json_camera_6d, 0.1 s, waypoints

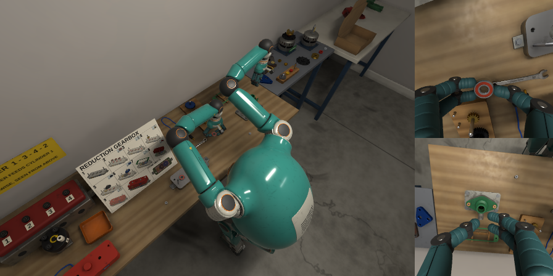R 290 -325 1401, -2 59 81, -62 63 -47, 13, tips 0 -16 145, 12 14 146, -12 14 146. L 38 -18 1374, -2 59 81, -91 33 -26, 25, tips 0 23 129, 12 -20 130, -12 -19 130. Base. Camera 1195, 2 -59 -81
{"right": {"position": [0.290, -0.325, 1.401], "rotation": [0.787, 0.508, -0.351, -0.617, 0.630, -0.471], "gripper": 0.013, "thumb": [0.000, -0.016, 0.145], "index": [0.012, 0.014, 0.146], "middle": [-0.012, 0.014, 0.146]}, "left": {"position": [0.038, -0.018, 1.374], "rotation": [0.417, 0.740, -0.528, -0.909, 0.328, -0.258], "gripper": 0.025, "thumb": [0.000, 0.023, 0.129], "index": [0.012, -0.020, 0.130], "middle": [-0.012, -0.019, 0.130]}, "base": [0.000, 0.000, 0.000]}

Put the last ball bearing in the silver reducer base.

{"right": {"position": [0.291, -0.325, 1.402], "rotation": [0.787, 0.510, -0.349, -0.617, 0.629, -0.472], "gripper": 0.018, "thumb": [0.000, -0.018, 0.146], "index": [0.012, 0.017, 0.147], "middle": [-0.012, 0.017, 0.147]}, "left": {"position": [0.038, -0.019, 1.375], "rotation": [0.413, 0.740, -0.531, -0.911, 0.323, -0.258], "gripper": 0.010, "thumb": [0.000, 0.020, 0.128], "index": [0.012, -0.017, 0.130], "middle": [-0.012, -0.016, 0.130]}, "base": [-0.002, 0.030, 0.113]}
